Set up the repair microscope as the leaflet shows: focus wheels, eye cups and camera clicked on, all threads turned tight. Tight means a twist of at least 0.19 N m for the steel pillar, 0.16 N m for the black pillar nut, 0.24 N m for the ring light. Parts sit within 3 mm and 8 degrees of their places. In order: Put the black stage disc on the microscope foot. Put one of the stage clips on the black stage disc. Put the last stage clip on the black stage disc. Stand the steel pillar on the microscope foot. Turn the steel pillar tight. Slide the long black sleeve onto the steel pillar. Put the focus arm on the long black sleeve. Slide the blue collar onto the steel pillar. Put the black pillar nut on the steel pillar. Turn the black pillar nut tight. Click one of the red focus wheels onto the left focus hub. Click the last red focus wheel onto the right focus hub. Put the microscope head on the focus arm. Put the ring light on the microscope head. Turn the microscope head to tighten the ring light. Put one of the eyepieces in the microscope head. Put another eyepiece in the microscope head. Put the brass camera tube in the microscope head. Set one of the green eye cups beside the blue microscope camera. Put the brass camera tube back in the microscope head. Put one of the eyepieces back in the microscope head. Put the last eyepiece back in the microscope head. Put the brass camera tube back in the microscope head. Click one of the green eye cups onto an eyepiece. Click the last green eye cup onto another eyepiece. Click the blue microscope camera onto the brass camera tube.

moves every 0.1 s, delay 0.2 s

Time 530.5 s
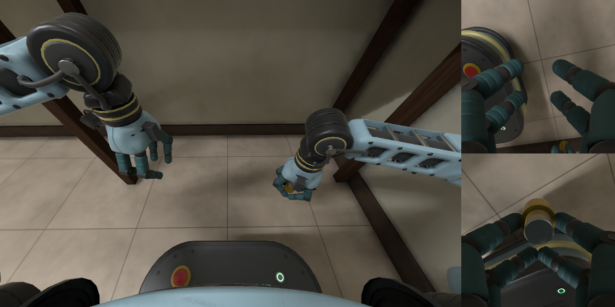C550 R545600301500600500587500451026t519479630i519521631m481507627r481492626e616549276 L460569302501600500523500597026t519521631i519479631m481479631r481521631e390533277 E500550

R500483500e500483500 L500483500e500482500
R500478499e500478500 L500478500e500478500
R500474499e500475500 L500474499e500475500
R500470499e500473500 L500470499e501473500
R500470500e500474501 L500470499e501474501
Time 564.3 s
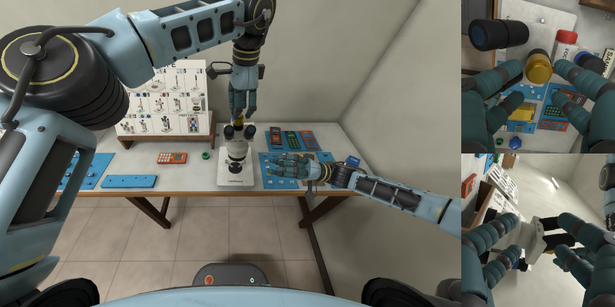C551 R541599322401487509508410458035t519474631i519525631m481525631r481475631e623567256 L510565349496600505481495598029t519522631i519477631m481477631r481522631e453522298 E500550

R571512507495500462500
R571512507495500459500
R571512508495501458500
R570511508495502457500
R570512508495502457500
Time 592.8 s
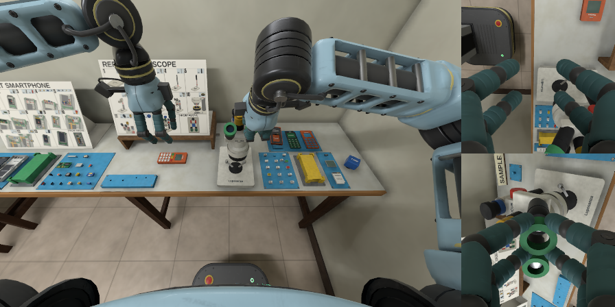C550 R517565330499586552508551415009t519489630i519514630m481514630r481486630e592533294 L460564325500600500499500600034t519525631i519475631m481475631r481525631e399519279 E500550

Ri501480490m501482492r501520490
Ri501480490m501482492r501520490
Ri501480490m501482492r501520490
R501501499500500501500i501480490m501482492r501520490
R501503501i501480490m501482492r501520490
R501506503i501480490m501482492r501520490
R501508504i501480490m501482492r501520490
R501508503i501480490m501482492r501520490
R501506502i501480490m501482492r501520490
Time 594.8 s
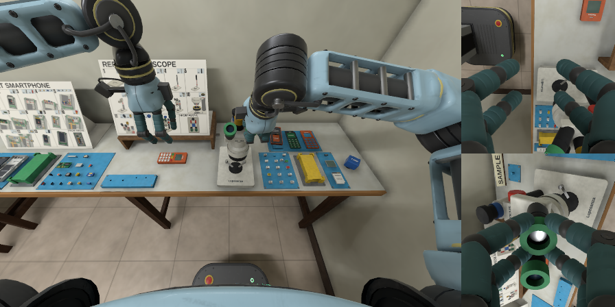C550 R518569332499586551508551415009t519489630i519514630m481514630r481486630e593535294 L460564325500600500499500600034t519525631i519475631m481475631r481525631e399519279 E500550

R500507504i502480490m502482492r502520490
R500509505i502481490m502483492r502520490
R500510506i502481490m502483492r502520490
R500511506t499512494i500482492m500482492r500519491
R500511507
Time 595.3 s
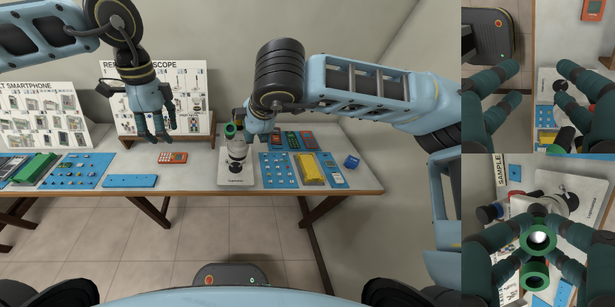C550 R518569333499585552508552415008t519489630i519513629m481513629r481486630e593536296 L460564325500600500499500600034t519525631i519475631m481475631r481525631e399519281 E500550

hold
R501511507499500500500
hold
hold
R500509505499500500500
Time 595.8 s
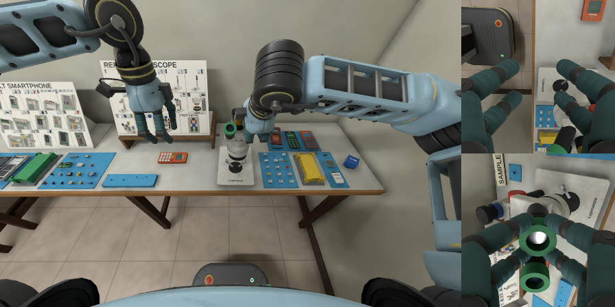C550 R518570334498585552508552415008t519489629i519513629m481512629r481486629e593537296 L460564325500600500499500600034t519525631i519475631m481475631r481525631e399519281 E500550

R500507504
R500503502
R501500499
R501496497
R501493495
R500491493
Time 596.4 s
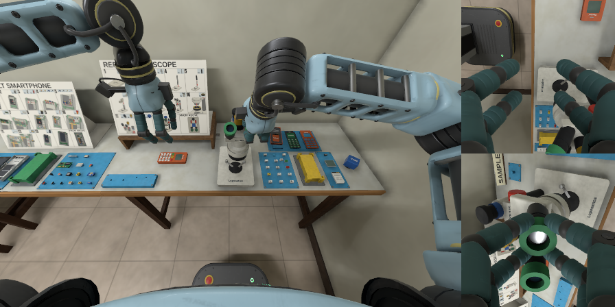C550 R518569333498586552508552415008t519489629i519514629m481513629r481486629e593536295 L460564325500600500499500600034t519525631i519475631m481475631r481525631e399519280 E500550

R500492493
R500495495
hold
hold
hold
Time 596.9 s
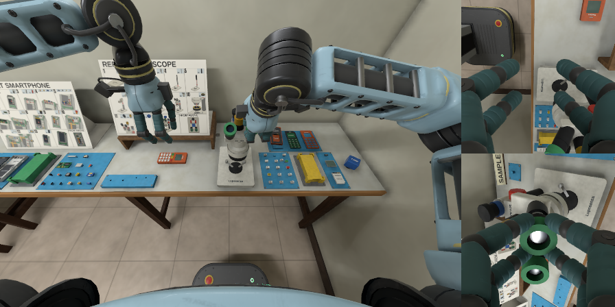C550 R518567331498586552508552415009t519489629i519514630m481513630r481486629e593535294 L460564324500600500499500600034t519525631i519475631m481475631r481525631e399518279 E500550

hold
R501500499
R500502500t499511496i500481491m500481491r500519492
R500504502
R500506502
R501506502
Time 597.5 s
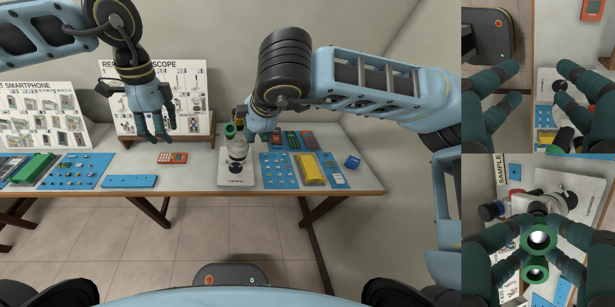C550 R518567331498586552508552415009t519489629i519514630m481513630r481486629e593535294 L460564324500600500499500600034t519525631i519475631m481475631r481525631e399519279 E500550

R501504501
R501502500
R500501499
hold
hold
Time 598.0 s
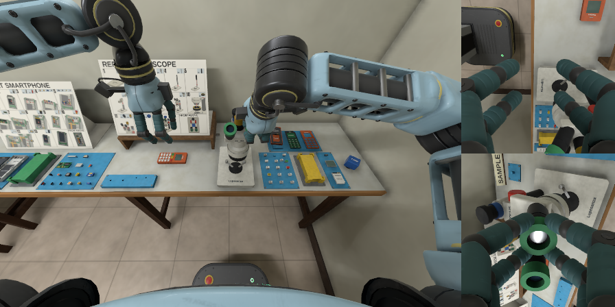C551 R518569332498586552508552415009t519489630i519514630m481513630r481486630e593536294 L460564324500600500499500600034t519525631i519475631m481475631r481525631e399518279 E500550

hold
R500500498
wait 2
Rt500509496i500486494m500485493r500514494
Rt500503499i500495498m500495498r500505498
R501499499t500499500i500501500m500501500r500499500
Rt500497500i500503500m500503500r500497500
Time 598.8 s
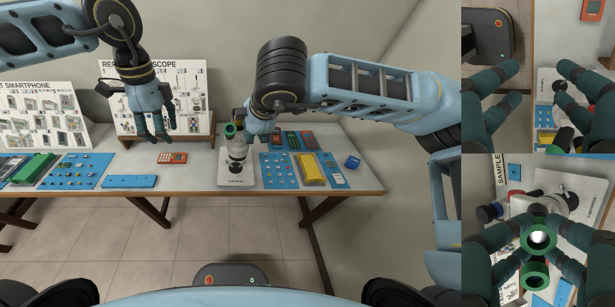C551 R518569332498586552508552415009t519489630i519514630m481513630r481486630e593536294 L460564324500600500499500600034t519525631i519475631m481475631r481525631e399519279 E500550

Rt500495500i500505500m500505500r500496500
Rt499488501i500511501m500511501r500490501
Rt499487501m500512501r500490501
Rt499492501i500505501m500506501r500495501
Rt500498500
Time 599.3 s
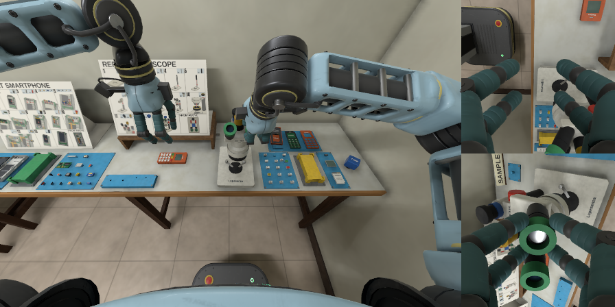C550 R518569332498586552508552415022t519482630i519520630m481519630r481480630e593536294 L460564324500600500499500600034t519525631i519475631m481475631r481525631e399519279 E500550

hold
Rt500501500
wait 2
R500497497
R500493494
R500488491
R501485489
R501485490
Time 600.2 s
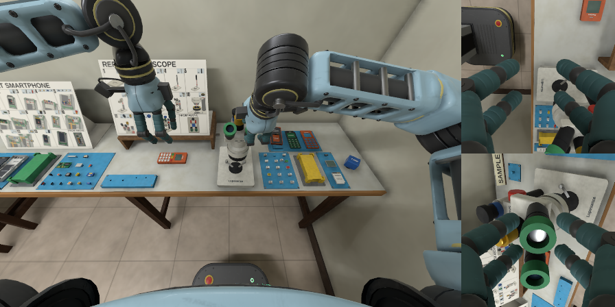C551 R518568331498586552508552415034t519475631i519525631m481525631r481475631e593536294 L460564324500600500499500600034t519525631i519475631m481475631r481525631e399519279 E500550

R501488492
hold
hold
hold
R500496497t500494500i500506500m500506500r500494500
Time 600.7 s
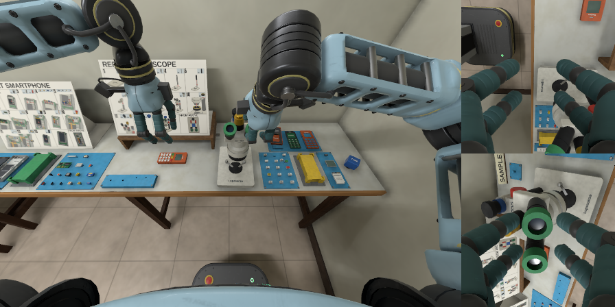C550 R518563328498586552508552415034t519475631i519525631m481525631r481475631e593533293 L460564325500600500499500600034t519525631i519475631m481475631r481525631e399519279 E500550

R502494495t500489500i500511500m500511500r500489500
R507493494499501500500
R515495495498503501500r500493500
R526500498497505501500
R536507502496507502500
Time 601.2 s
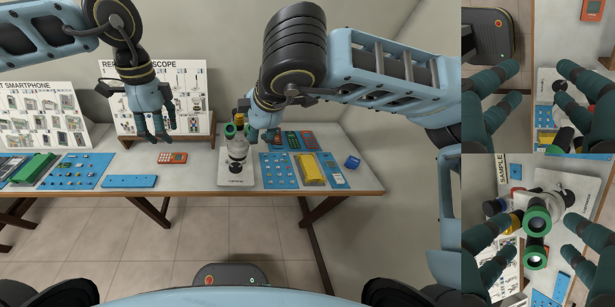C550 R519561327498586551508551414051t519466631i519533631m481533631r481467631e593532293 L460564325500600500499500600034t519525631i519475631m481475631r481525631e399519279 E500550

R546516506494508502500
R553523510493509502500e537516474
R556526511493510502500
R557527512493511502500
R557527511493511502500
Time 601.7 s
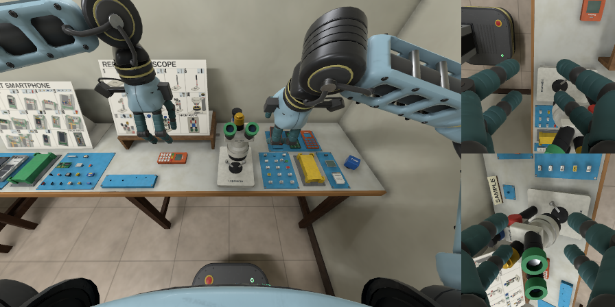C550 R535565329500589545497545411055t519464631i519536631m481536631r481464631e606537285 L460564325500600500499500600034t519525631i519475631m481475631r481525631e399519279 E500550

R557527512493511502500
R557527512493511502500
R557527512493511502500
R557527512493511502500
R557527512493511502500
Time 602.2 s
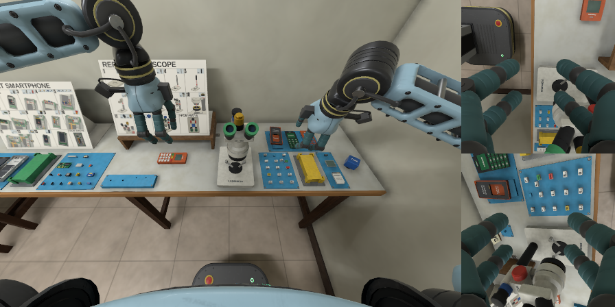C550 R560578334503594535481534408055t519464631i519536631m481536631r481464631e619545271 L460564325500600500499500600034t519525631i519475631m481475631r481525631e399519279 E500550

R557527512493511502500
R557527512493511502500
R556526512493511502500
R556526512493511502500
R556527512493511501500
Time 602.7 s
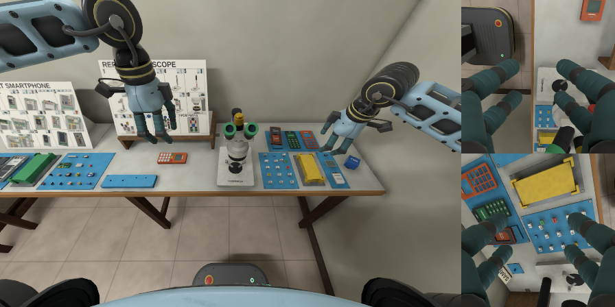C550 R586591339503597523464522409055t519464631i519536631m481536631r481464631e623549262 L460564325500600500499500600034t519525631i519475631m481475631r481525631e399519279 E500550

R556527512493511501500
R556527512493511502500e495504512
R556527512493510502500e492503517
R554526512494510502500
R550526512494509501500
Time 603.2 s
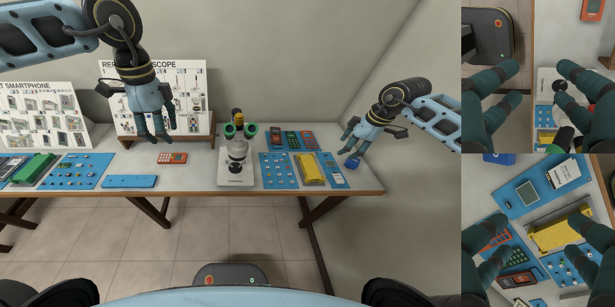C550 R611603344502599510449510415055t519464631i519536631m481536631r481464631e623552263 L460564325500600500499500600034t519525631i519475631m481475631r481525631e399519279 E500550

R542526510495508501500
R532526508497507500500
R519524505
R509520503499502499500
R502514501
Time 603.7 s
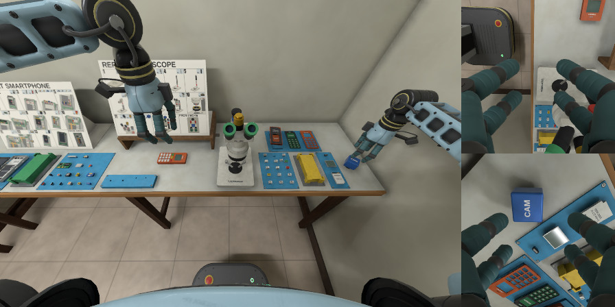C551 R633616348499600501438500422055t519464631i519536631m481536631r481464631e617555273 L460565324500600500499500600034t519525631i519475631m481475631r481525631e399519279 E500550

R499509500
R499505500
hold
hold
hold
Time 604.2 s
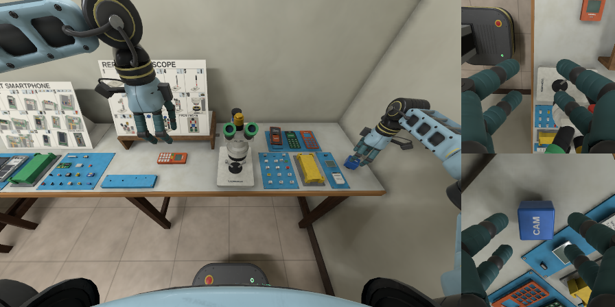C551 R636622349500600499436499423055t519464631i519536631m481536631r481464631e615558276 L460564324500600500499500600034t519525631i519475631m481475631r481525631e399519279 E500550

hold
hold
R498498499
R497498499
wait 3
R499502499
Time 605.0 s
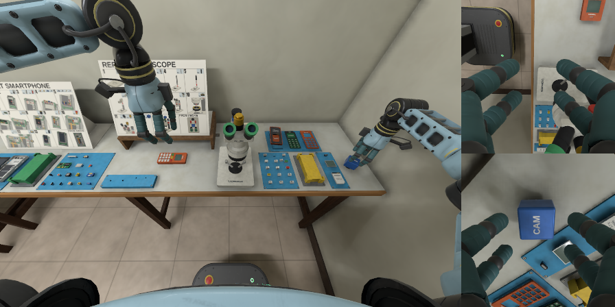C551 R635622350500600500436500423055t519464631i519536631m481536631r481464631e615558276 L460564324500600500499500600034t519525631i519475631m481475631r481525631e399519279 E500550

R499505499
R499511499
R499516499501501500500
R499519499
R499518499
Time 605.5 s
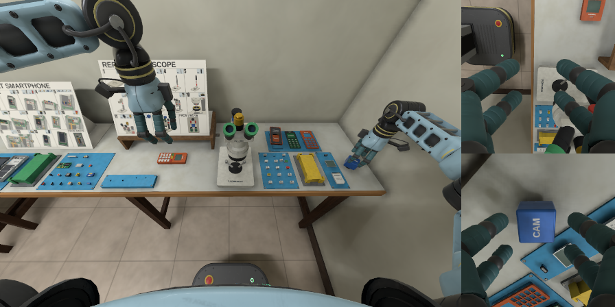C550 R635625350500600500436500423055t519464631i519536631m481536631r481464631e614558277 L460564324500600500499500600034t519525631i519475631m481475631r481525631e399519279 E500550

R499513499
R499508499
hold
hold
hold
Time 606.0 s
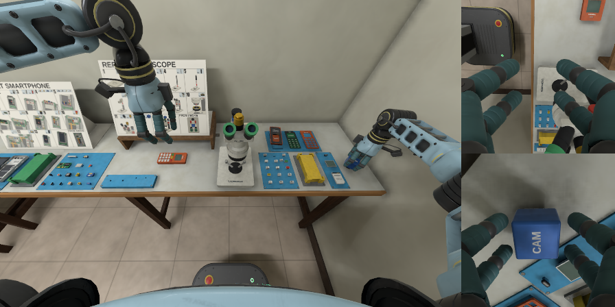C551 R635632350500600500436500423055t519464631i519536631m481536631r481464631e613561277 L460564324500600500499500600034t519525631i519475631m481475631r481525631e399519279 E500550

R499499499t500506500i500494500m500494500r500506500
Rt500512500i500488500m500488500r500512500
Rt500512500i500488500m500488500r500512500
Rt500505500i500488500m500488500r500513500
Rt500505499i500492498m500493498r500508498
Rt500515495i500476492m500477492r500523492
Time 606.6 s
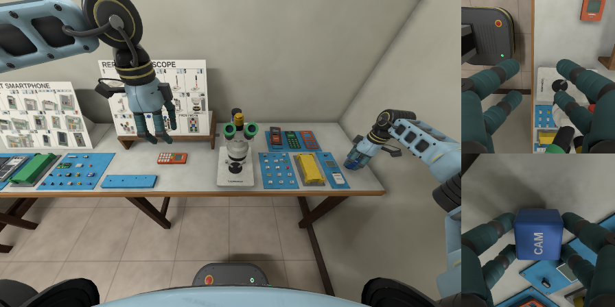C551 R635632350500600500436500423040t519472632i519529632m481528631r481472632e613561278 L460564324500600500499500600034t519525631i519475631m481475631r481525631e399519279 E500550

Rt500525490i500464483m500464483r500537482
Rt500527489i500460481m500461481r500540480
hold
Rt500525490r500538481
Ri500461480
R499495498
R498491498
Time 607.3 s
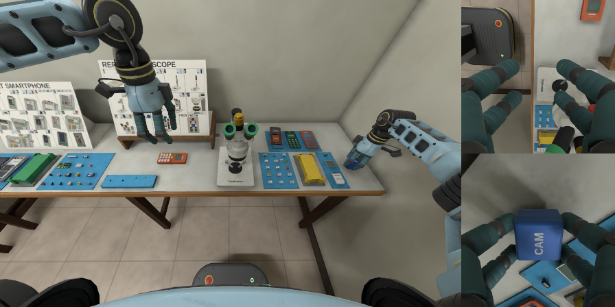C551 R635632350500600500436500423037t519474630i519527631m481527631r481474631e613561278 L460564324500600500499500600034t519525631i519475631m481475631r481525631e399519279 E500550

R496483498500499500500
R493476498
R485468498500498500500
R475463498500496500500
R464461498500494500500
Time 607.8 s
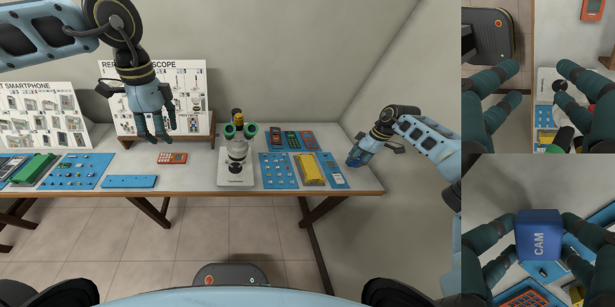C551 R634626350500600500436500423037t519474630i519527631m481527631r481474631e614559276 L460564324500600500499500600034t519525631i519475631m481475631r481525631e399519279 E500550

R456460498500493500500
R451459498500492500500
R449459497500492500500
R448459497500492501500
R447459498500492501500e495487510
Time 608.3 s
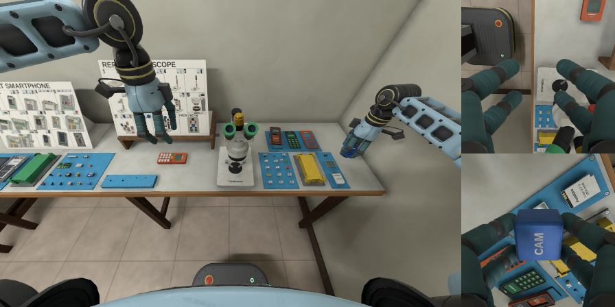C551 R617609350501600501444501417037t519474630i519527631m481527631r481474631e618554272 L460564324500600500499500600034t519525631i519475631m481475631r481525631e399519279 E500550

R447459498500491501500e491485512
R447460498499491500500
R447460497499492500500
R447459497500492500500
R447459497500492501500
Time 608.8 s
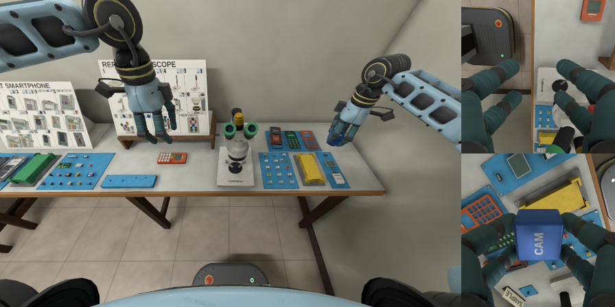C551 R594592349501600501455501411037t519474630i519527631m481527631r481474631e616548275 L460564324500600500499500600034t519525631i519475631m481475631r481525631e399518279 E500550

R448459498500491501500
R448460498500491501500
R448460498500492500500e474479520
R448460497500492500500e472470517
R448460497500492500500e469462514
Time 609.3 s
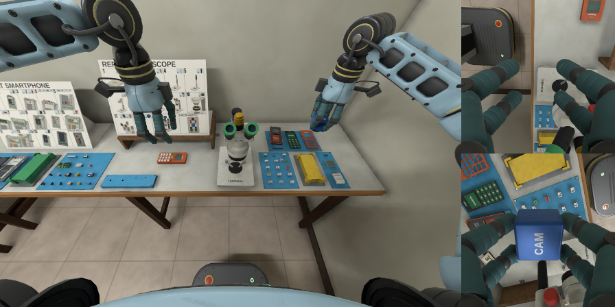C551 R571574349500600502467501406037t519474630i519527631m481527631r481474631e609542283 L460564324500600500499500600034t519525631i519475631m481475631r481525631e399518279 E500550

R449460497500492500500e466462512
R448462497500491501500e463465511
R447467497501491501500e460470511
R445473497501491500500e458477510
R442481497501491500500
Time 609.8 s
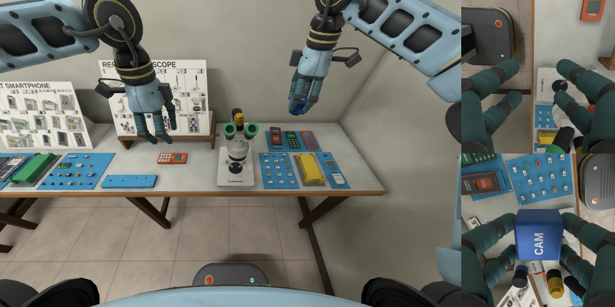C551 R549557349500600501479501402037t519474630i519527631m481527631r481474631e595527290 L460565324500600500499500600034t519525631i519475631m481475631r481525631e399519279 E500550

R440488497500491500500
R440495497500490501500
R443500497501491501500
R452506497501492501500
R463511498501494500500
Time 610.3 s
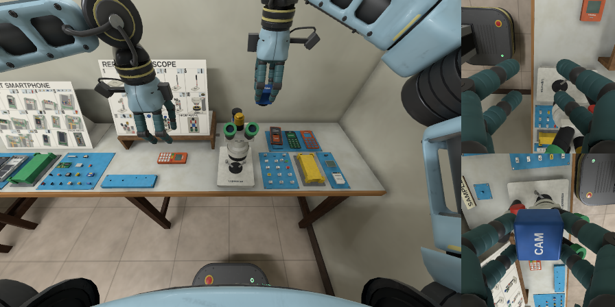C551 R523550348500600501493501400037t519474630i519527631m481527631r481474631e575520295 L460564324500600500499500600034t519525631i519475631m481475631r481525631e399518279 E500550

R478514498
R489515499500498501500
R497513499500499501500
R500509499
R501505499
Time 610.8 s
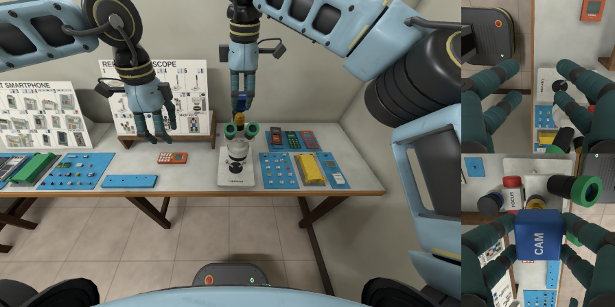C551 R509556348500600502501502400037t519474630i519527631m481527631r481474631e564521297 L460564324500600500499500600034t519525631i519475631m481475631r481525631e399518279 E500550

hold
R501500498
hold
hold
hold
hold
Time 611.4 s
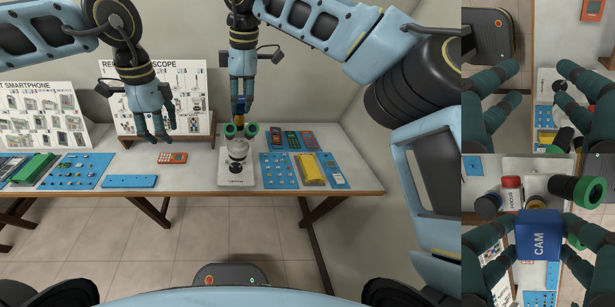C551 R509558348500600502501502400037t519474630i519527631m481527631r481474631e565523298 L460564324500600500499500600034t519525631i519475631m481475631r481525631e399519279 E500550

R502499498
R503500498
hold
hold
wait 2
R501500500500500499500
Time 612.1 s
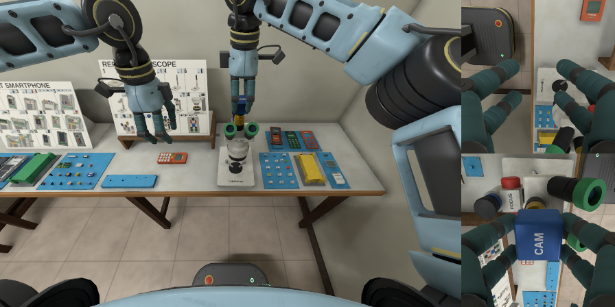C551 R510558348500600502501502400037t519474630i519527631m481527631r481474631e566523298 L460564324500600500499500600034t519525631i519475631m481475631r481525631e399519279 E500550

R500501501500499499500
R500503501500499498500t500524491m500461480
R499506501500499498500
R500507500
R500508500500499499500
R501506499
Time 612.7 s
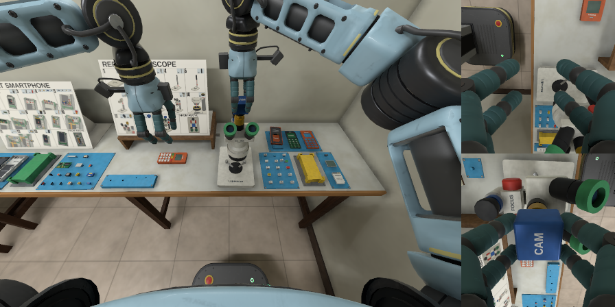C551 R510559349502600502502502400037t519474630i519527631m481527631r481474631e564523298 L460564324500600500499500600034t519525631i519475631m481475631r481525631e399518279 E500550

R501504499
hold
hold
hold
R501500499
